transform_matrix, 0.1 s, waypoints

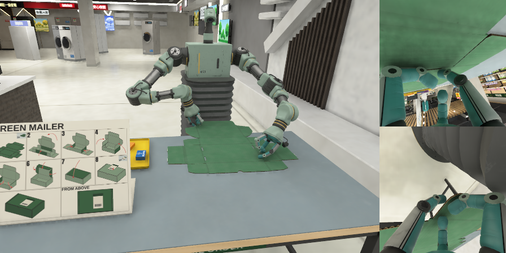R 281 -100 -17, 1 37 -93, 0 93 37, 9, tips 0 0 147, 17 9 109, -16 9 108. L 722 108 14, 32 -58 -75, 79 60 -13, 12, tips 0 -4 144, 16 -9 108, -17 -10 108. Base. Camera 1609 -357 553, -91 14 -39, 15 99 2
right matrix: -1.000 -0.004 0.013 0.281 0.001 0.929 0.371 -0.100 -0.014 0.371 -0.928 -0.017; gripper: 0.009; thumb: 0.000 0.000 0.147; index: 0.017 0.009 0.109; middle: -0.016 0.009 0.108
left matrix: -0.522 0.792 0.317 0.722 0.552 0.597 -0.583 0.108 -0.650 -0.129 -0.748 0.014; gripper: 0.012; thumb: 0.000 -0.004 0.144; index: 0.016 -0.009 0.108; middle: -0.017 -0.010 0.108
base: 0.000 0.000 0.000

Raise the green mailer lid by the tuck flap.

right matrix: -1.000 -0.003 0.013 0.282 0.002 0.929 0.371 -0.097 -0.013 0.371 -0.928 -0.017; middle: -0.016 0.010 0.108
left matrix: -0.531 0.793 0.298 0.719 0.563 0.593 -0.576 0.109 -0.634 -0.138 -0.761 0.004; gripper: 0.010; thumb: 0.000 0.001 0.147; index: 0.016 -0.009 0.109
